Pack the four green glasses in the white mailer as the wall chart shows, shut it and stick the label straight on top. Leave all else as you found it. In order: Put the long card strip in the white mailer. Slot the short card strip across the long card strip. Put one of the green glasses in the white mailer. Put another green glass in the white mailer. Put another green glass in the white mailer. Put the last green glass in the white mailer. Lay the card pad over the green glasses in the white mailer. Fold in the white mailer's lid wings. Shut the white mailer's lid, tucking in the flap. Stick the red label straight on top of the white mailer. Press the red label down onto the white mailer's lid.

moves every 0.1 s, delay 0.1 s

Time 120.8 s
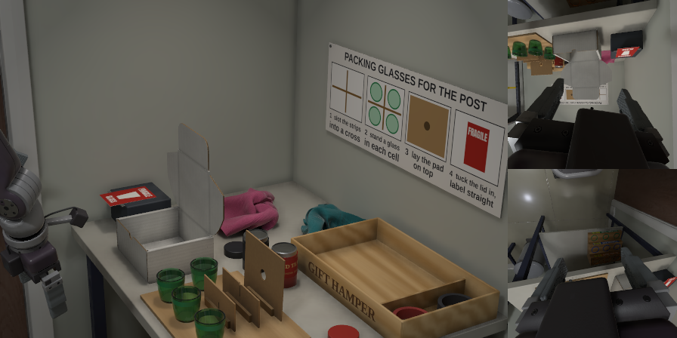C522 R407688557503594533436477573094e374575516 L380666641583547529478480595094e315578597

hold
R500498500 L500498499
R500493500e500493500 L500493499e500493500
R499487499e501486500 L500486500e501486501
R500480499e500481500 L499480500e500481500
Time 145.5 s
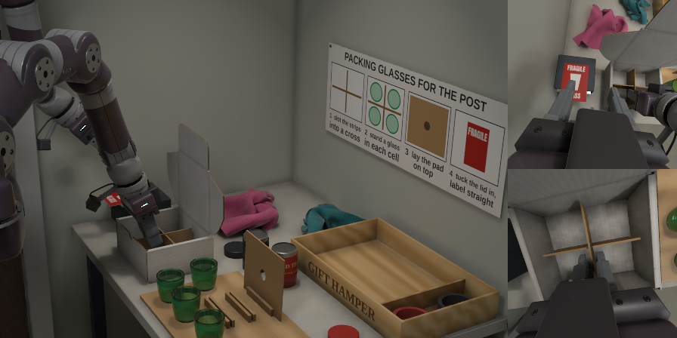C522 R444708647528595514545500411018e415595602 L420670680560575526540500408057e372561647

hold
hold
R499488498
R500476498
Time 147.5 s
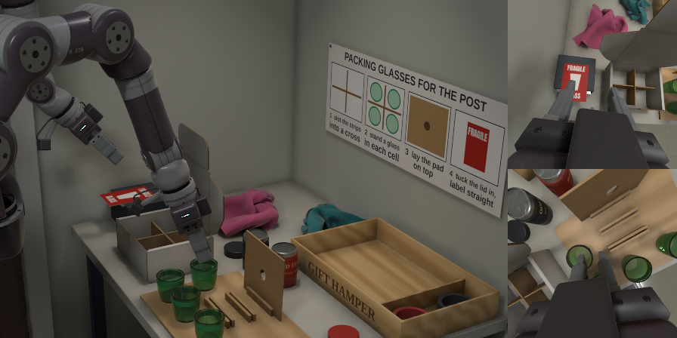C522 R474696607534594505512500401022e433582580 L420670680560575526540500408057e372561647

R503518502
R502517501
R500515500
R499511499
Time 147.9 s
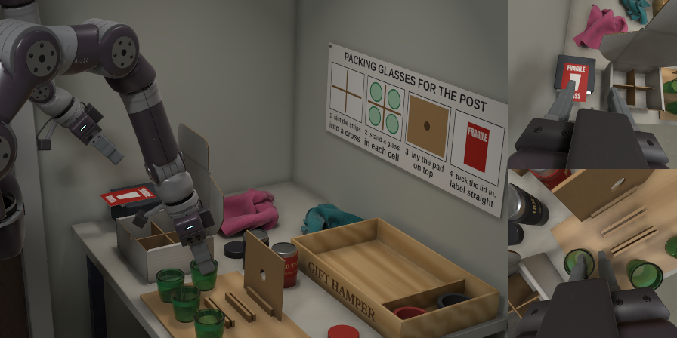C522 R475703608533594504512500401022e434588581 L420670680560575526540500408057e372561647

R499506499
hold
hold
R500499499501500500478
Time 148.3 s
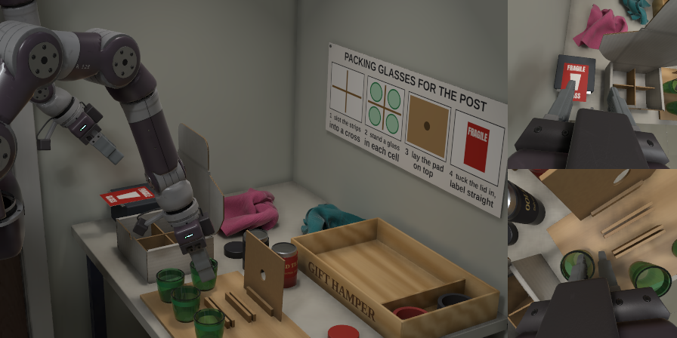C522 R475707608534594504512500401022e434591581 L420670680560575526540500408057e372561647

hold
R499499499500500500500
hold
R499500498
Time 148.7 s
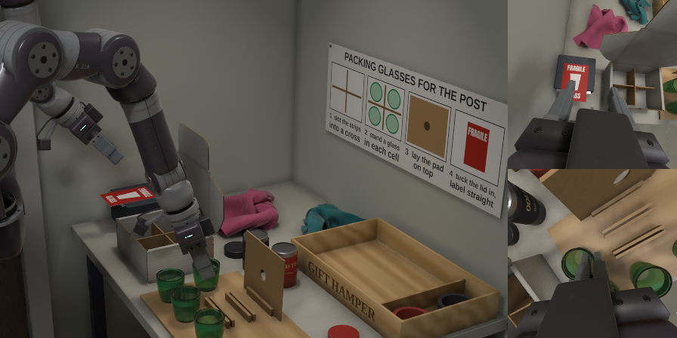C522 R475707608534594505512501401008e434591581 L420670680560575526540500408057e372561647

hold
hold
R499485499
R499469499
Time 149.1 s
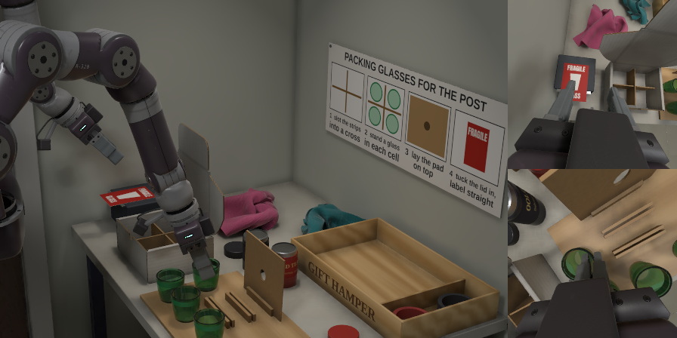C522 R475707608533594505512501401008e434591581 L420670680560575526540500408057e372561647

R497454503500499500500
R493448510500497500500
R481461531501493501500
R470482552503489502500
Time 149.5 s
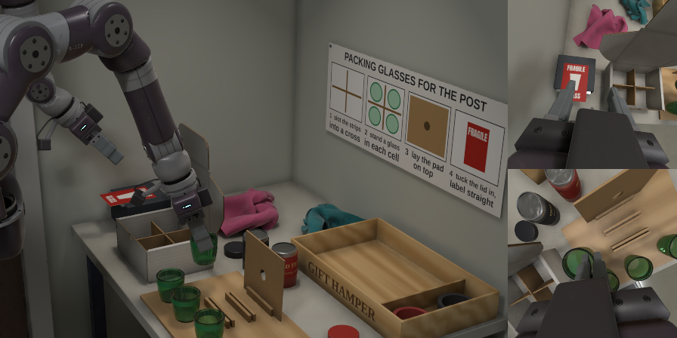C522 R473687612533594507516501401008e429573581 L420670680560575526540500408057e372561647

R467495562503487502500
R467499564503486502500
R471502562504487502500
R475503557504488502500
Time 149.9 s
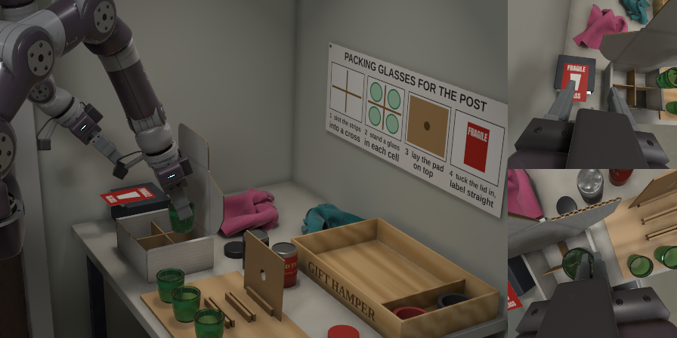C522 R459685639528595515534505406008e422577593 L420670680560575526540500408057e372561647

R482503544504490502500
R488502531503493502500
R493500515
R497499504
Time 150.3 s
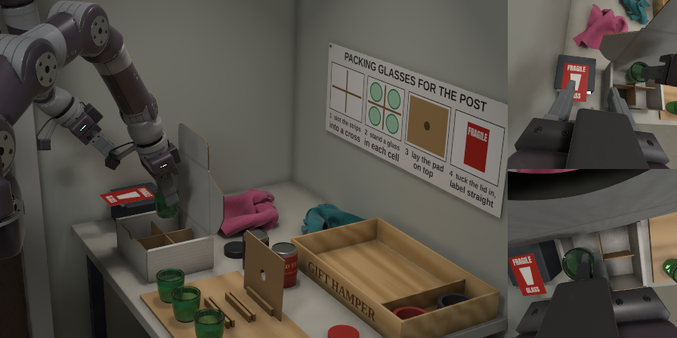C522 R452687657523595522545509411008e419583599 L420670680560575526540500408057e372561647

hold
hold
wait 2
R501499498
hold
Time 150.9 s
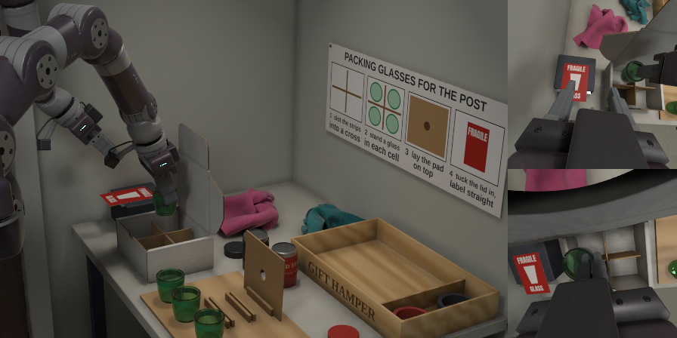C522 R452687657523595522545510411008e419583599 L420670680560575526540500408057e372561647

hold
hold
R504509502
R507520504
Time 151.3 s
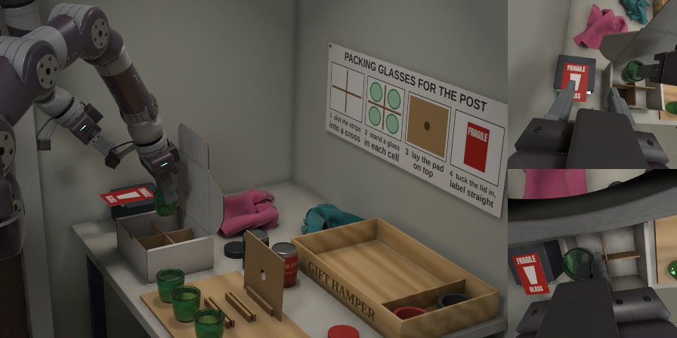C522 R453689658523595522545510411008e420585599 L420670680560575526540500408057e372561647

R506528503
R503531501
R500529500
R499525499501500501500
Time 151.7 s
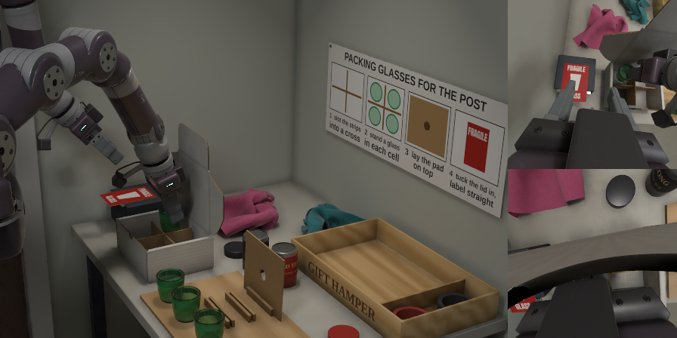C522 R455702659523595522545510411008e422597602 L420670680560575526540500408057e372561647

R499518498
R500511498500500500510
R500505499500499499507
hold
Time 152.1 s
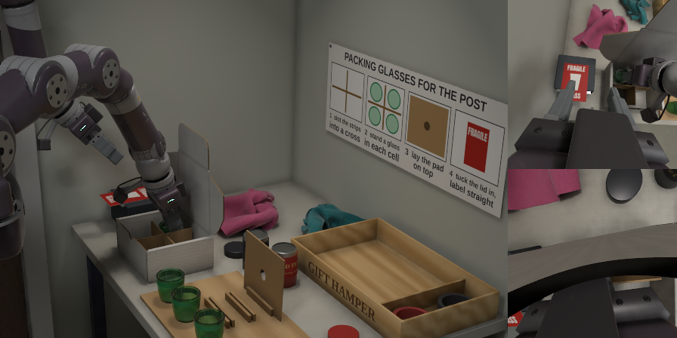C522 R455708659522595522546510412016e423602603 L420670680560575526540500408057e372561647

hold
hold
hold
hold
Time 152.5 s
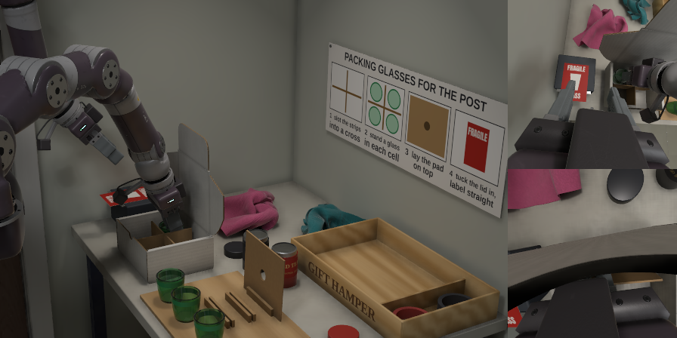C522 R455708659522595522546510412015e423602603 L420670680560575526540500408057e372561647

R499488498
R499476498
R500465495500501500500
R500460488499503500507
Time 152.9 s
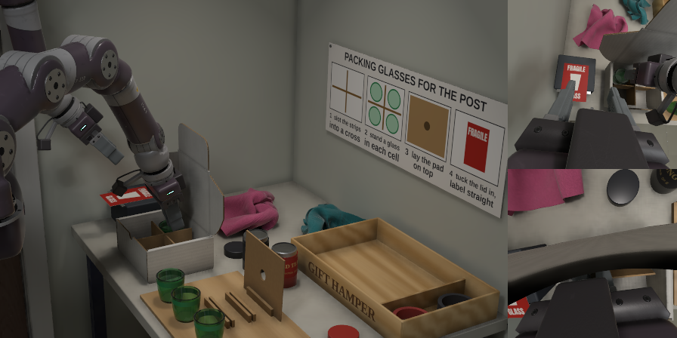C522 R455699658523595523545510411015e422594601 L420670680560575526540500408057e372561647

R501472465498507499500
R503488442497511498500
R504497430497514498500
R504502430497514498500e503483478
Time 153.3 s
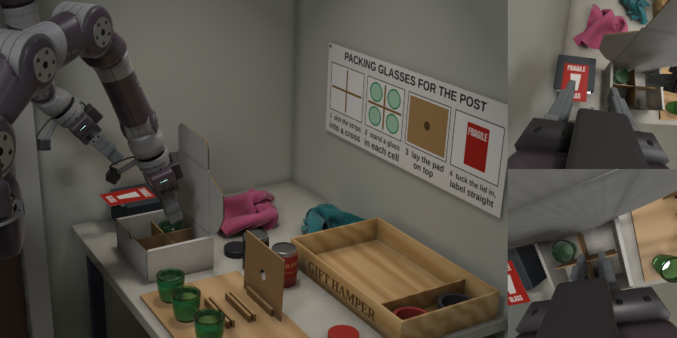C522 R456692637528595516532507405022e422580592 L420670680560575526540500408057e372561647

R503506434496513498500e503491479 Le500500502
R502509439496512498500
R502509453497510498500
R501506468498507499500
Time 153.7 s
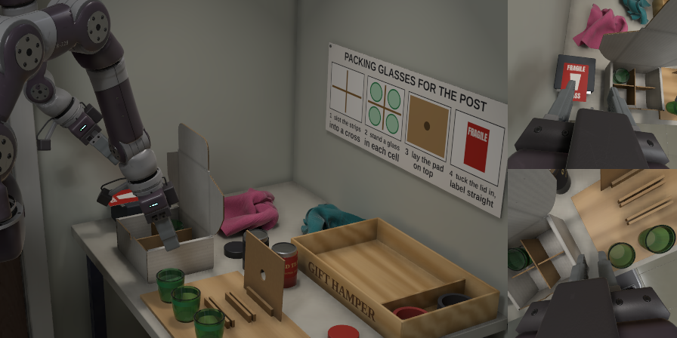C522 R457695613533594507515502401022e422578582 L420670680560575526540500408057e372561648

R500504483
hold
R500500499
hold
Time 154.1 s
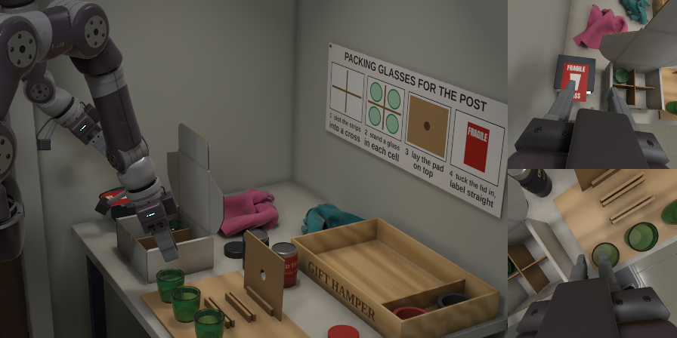C522 R457696609533594505512501401022e422579581 L420670680560575526540500408057e372561648

R499500499
R499506498
R500513498
R500516499
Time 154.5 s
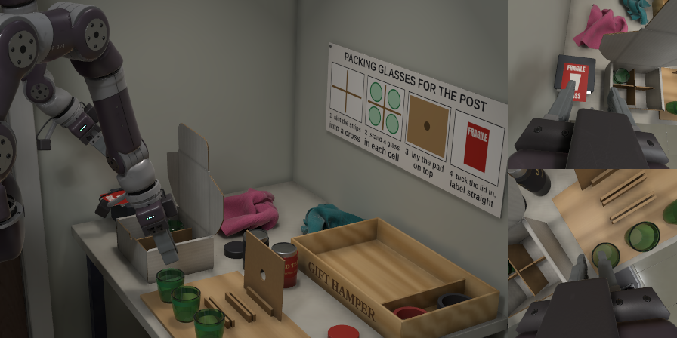C522 R457699609533594505512501401022e423582581 L420670680560575526540500408057e372561648

R500517499
R500516499
R500514498
R500507499
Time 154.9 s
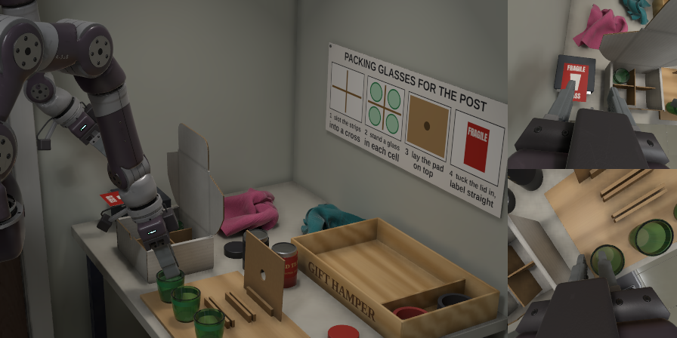C522 R458707609533594505513501401022e423589582 L420670680560575526540500408057e372561647

R499501499
hold
R500499499500500500478
R500499499
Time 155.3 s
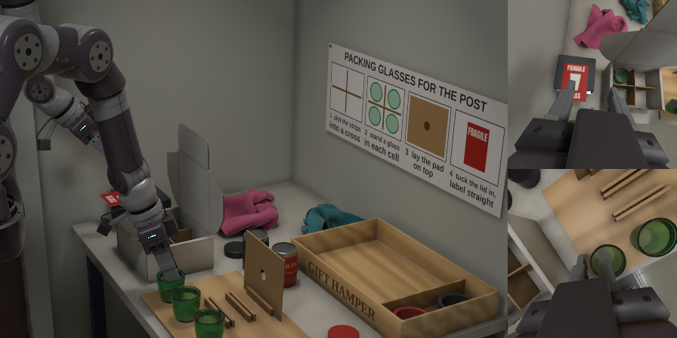C522 R458707609533594505512501401010e423589582 L420670680560575526540500408057e372561648

hold
hold
R499500499500500500500
hold
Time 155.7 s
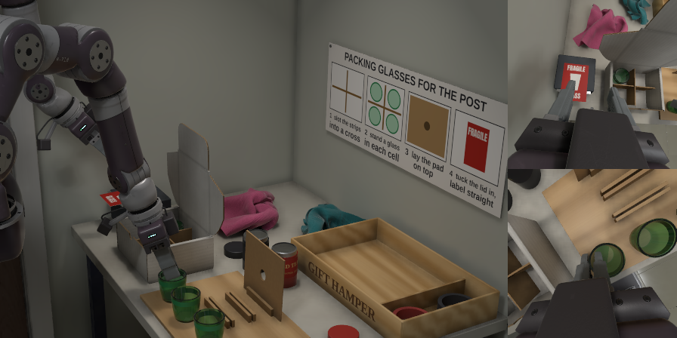C522 R458707609533594505513500401010e423589582 L420670680560575526540500408057e372561648

hold
R499485499
R499468500
R499453504500499500500
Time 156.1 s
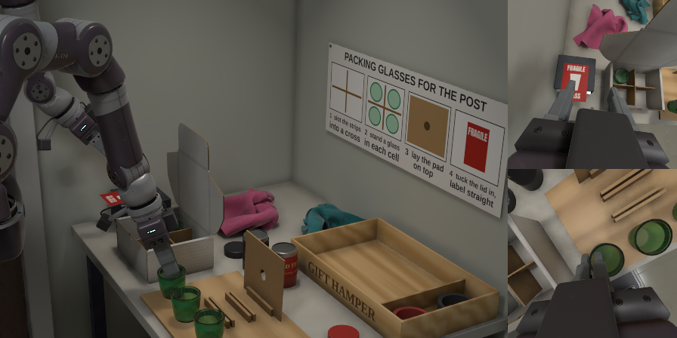C522 R457702609533594505513501401009e423587582 L420670680560575526540500408057e372561648

R498447513498496499500
R497462536496490499500
R496484558495484500500
R498497568495482500500
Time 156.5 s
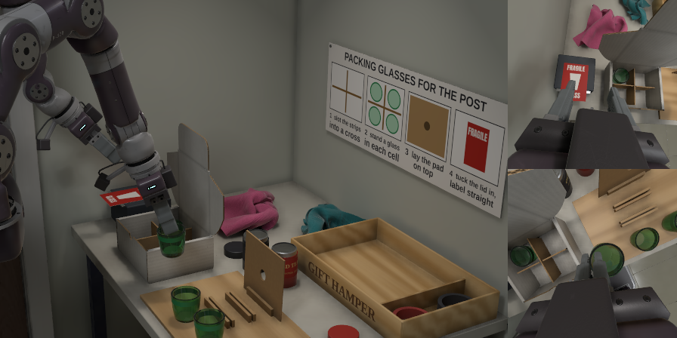C522 R456685624533594504526495404009e420572588 L420670679560575526540500408057e372561647

R501503564496483499500
R503504548497487499500
R503502531499492499500
R502500515
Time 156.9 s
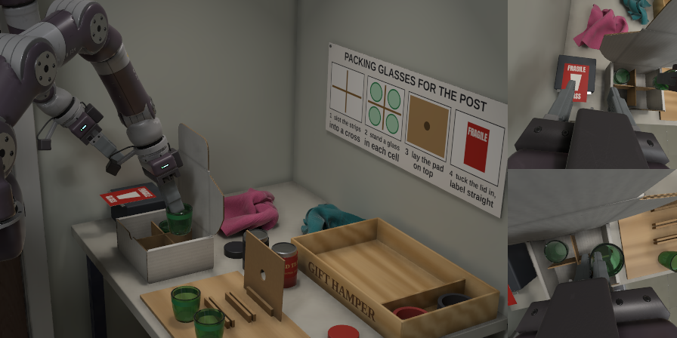C522 R457687646532595505544490411009e419583598 L420670680560575526540500408057e372561647

R501499504501498500500
hold
hold
R505508501500500501500
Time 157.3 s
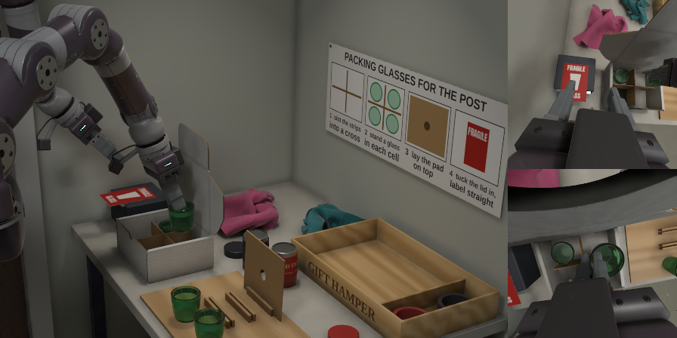C522 R457687647532595506546490412009e420584598 L420670680560575526540500408057e372561647

R510518504499500502500
R508527503
R504531501
R501531498
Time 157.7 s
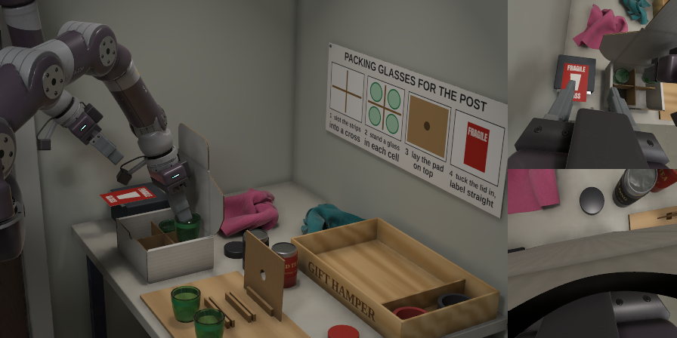C522 R461699649529595505546490412009e423595601 L420670680560575526540500408057e372561647

R500526498
R499518499
R499511498501500500510
R500504499501500500506
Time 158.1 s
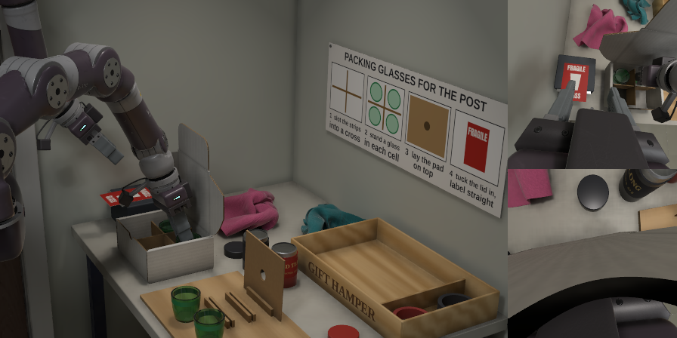C522 R461708649530595505546491412019e423602602 L420670680560575526540500408057e372561647

hold
hold
R499499498
hold
hold
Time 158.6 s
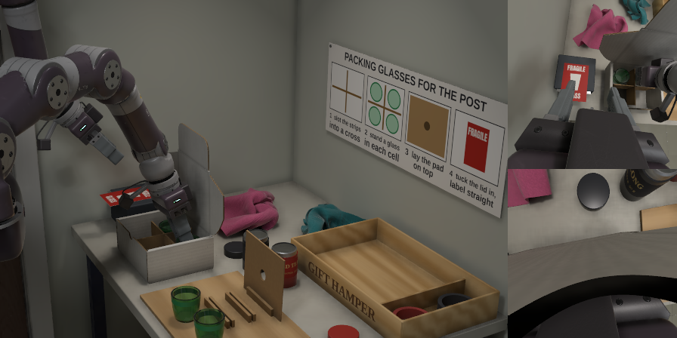C522 R461708649530595506546491412015e424602602 L420670680560575526540500408057e372561647

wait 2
R500488499
R500476498
R499466496500501500500
R500461490500503500507
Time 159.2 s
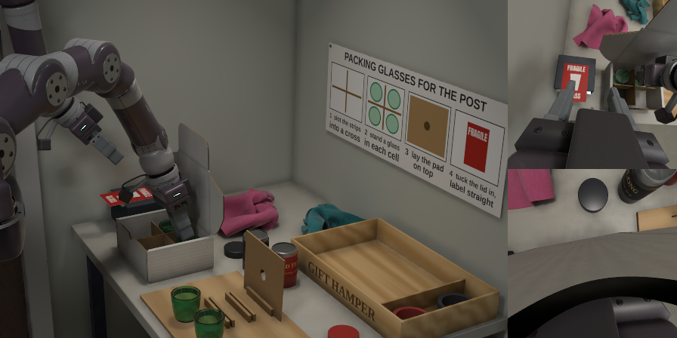C522 R461701648530595506546491412015e423594601 L420670680560575526540500408057e372561647

R505471468500509500500
R510485446501515500500
R511495435502517499500
R511500431502518499500e513479476
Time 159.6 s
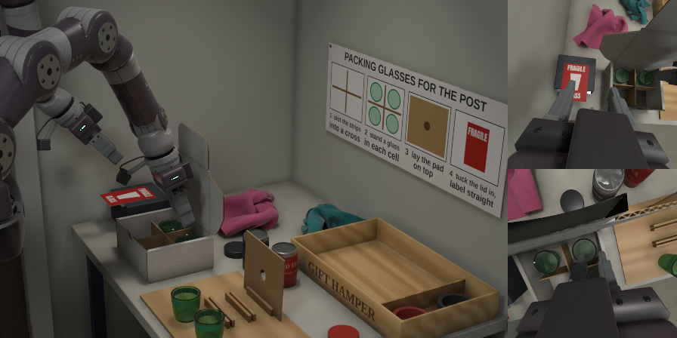C522 R464691632531595503531493405022e425580592 L420670680560575526540500408057e372561647

R511501432502519499500e514484475
R511501432502519499500
R510502431501519500500
R510502431501519500500
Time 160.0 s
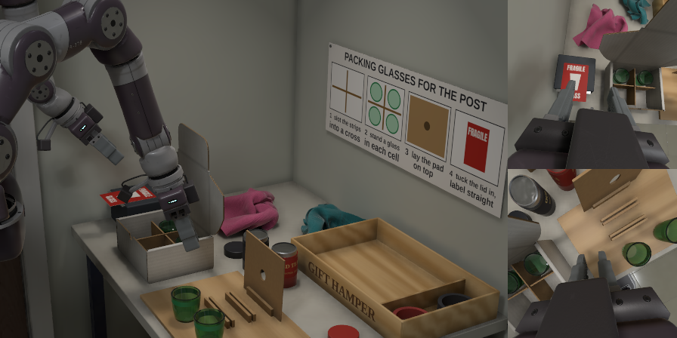C522 R469692603533595498504496400022e431574578 L420670680560575526540500408057e372561648

R510503433501519499500
R510504435501518499500
R509506438502517499500
R508507445501515499500
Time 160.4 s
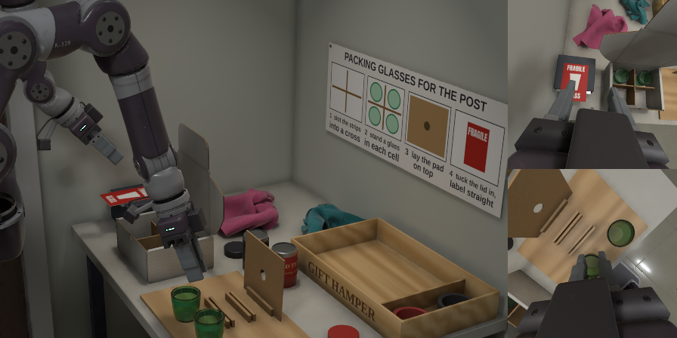C522 R473693574532594492477499403022e433575561 L420670680560575526540500408057e372561648

R506506458500512499500
R504504472500508499500
R502501485500504499500
hold
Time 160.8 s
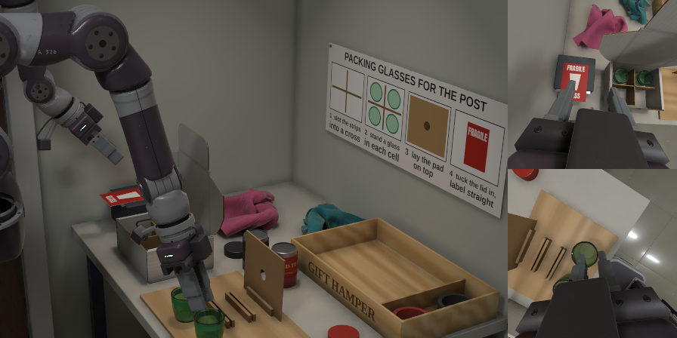C522 R475695559531594489463501407022e434577554 L420670679560575526540500408057e372561648

hold
R499500500
R500501499
R501507498500501500500e507506503
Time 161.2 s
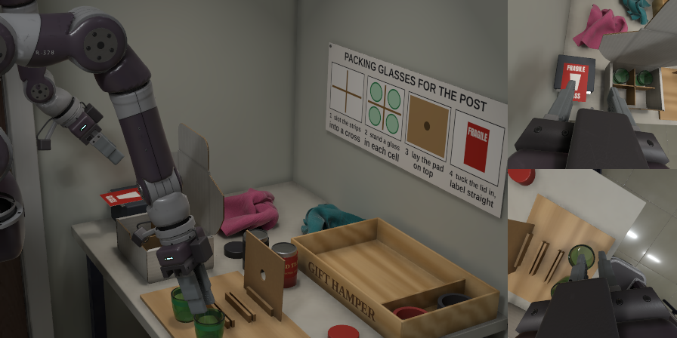C522 R476696558531594488462501408022e434577553 L420670680560575526540500408057e372561648

R502515498e509513504
R502518499
R500516499
R499514498
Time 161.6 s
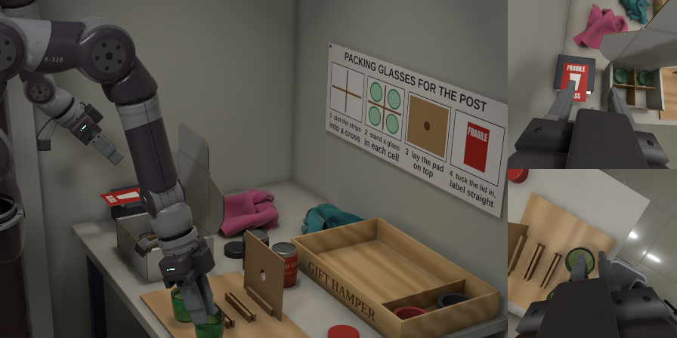C522 R477702558531594488461501408022e437584554 L420670680560575526540500408057e372561647

R499512499
R499507500
hold
hold
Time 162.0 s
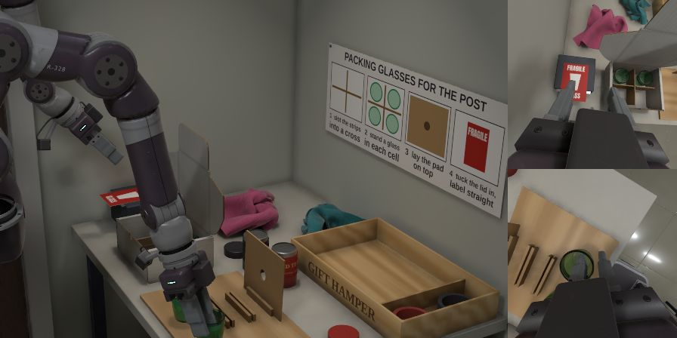C522 R477707557531594488461501408022e437587554 L420670680560575526540500408057e372561647

R499499499500500500478
hold
hold
hold
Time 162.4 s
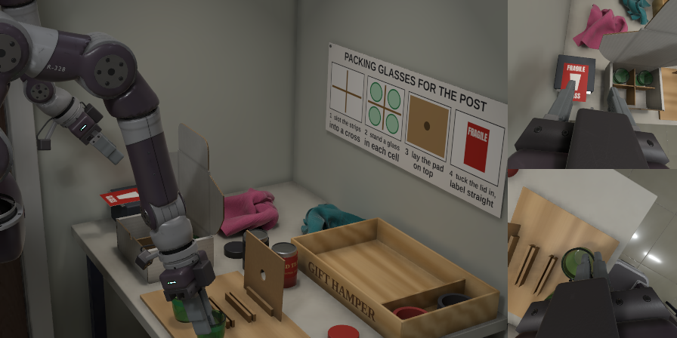C522 R477707557531594488461501408008e437587554 L420670680560575526540500408057e372561647

hold
hold
R499485499
R499469500
R498454504500499500500
